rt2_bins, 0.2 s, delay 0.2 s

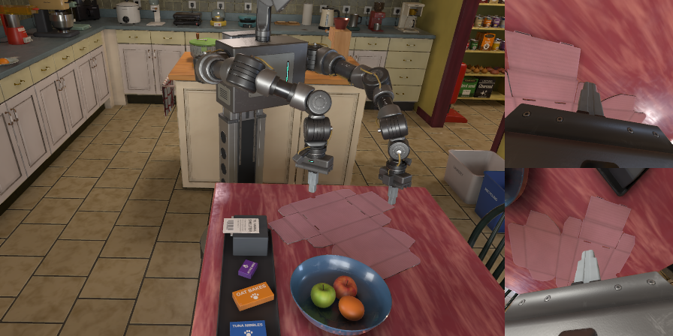R 632 -134 174, 7 1 -100, -88 -47 -6, 0. L 695 199 62, 12 0 -99, 99 -1 12, 0. Base. Camera 1457 -844 832, -76 44 -48, 49 87 3

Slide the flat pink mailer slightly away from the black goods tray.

0 140 117 102 130 127 99 255 128 128 128 128 128 128 254 128 128 128
